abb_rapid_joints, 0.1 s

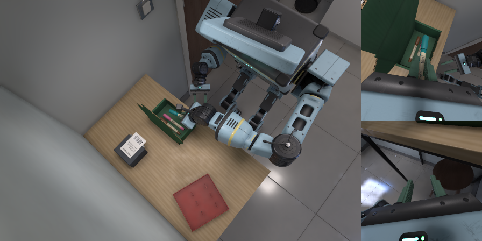R joints -11 2 3 137 43 -58 130, 321 -158 745, 62 53 -57, 65 -76 0, 44. L joints 124 15 -95 98 -88 50 5, 489 -110 976, 13 -57 -81, -98 -19 -2, 14. Torso joints 395. Base. Camera 728 247 2040, -19 -31 -93, -68 73 -10
T_ROB_R: MoveAbsJ [-10.6,1.7,2.9,137.1,42.7,-58.4,129.9], vmax, fine, tool0;
T_ROB_R: g_MoveTo 44.4;
T_ROB_L: MoveAbsJ [124.4,15.1,-94.7,98.0,-87.8,50.3,4.5], vmax, fine, tool0;
T_ROB_L: g_MoveTo 14.2;
Set_torso [395.0];
Set_base [0.0,0.0,0.0];

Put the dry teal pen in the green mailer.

T_ROB_L: MoveAbsJ [122.0,5.3,-95.4,87.9,-84.6,54.1,-2.9], vmax, fine, tool0;
T_ROB_L: g_MoveTo 11.3;
Set_base [-0.1,-0.1,0.0];
